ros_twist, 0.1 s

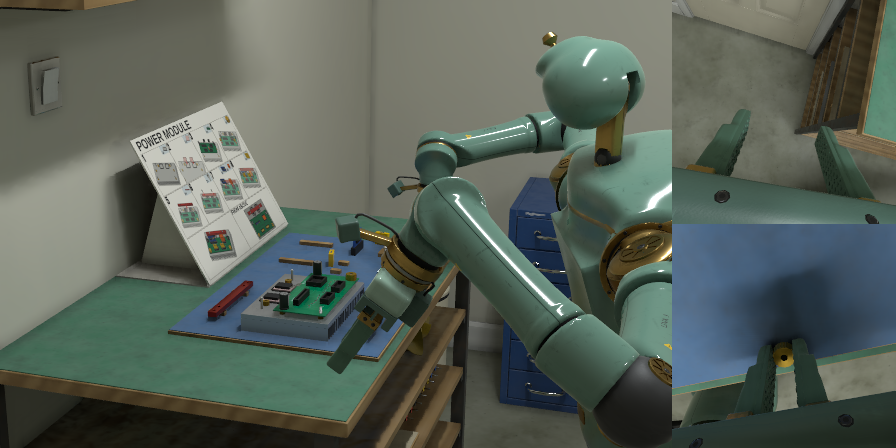R 366 -474 22, 0 0 -100, -28 -96 0, 17. L 515 346 184, 53 -11 -84, -21 -98 0, 60. Camera 491 1568 702, 3 -96 -29, -100 -3 1

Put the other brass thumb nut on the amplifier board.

right_twist: {linear: {x: 0.000, y: 0.004, z: 0.069}, angular: {x: 0.00, y: 0.00, z: 0.04}}
right_gripper: {position: 0.009}
left_twist: {linear: {x: 0.000, y: 0.000, z: 0.000}, angular: {x: 0.00, y: 0.00, z: 0.00}}
left_gripper: {position: 0.060}
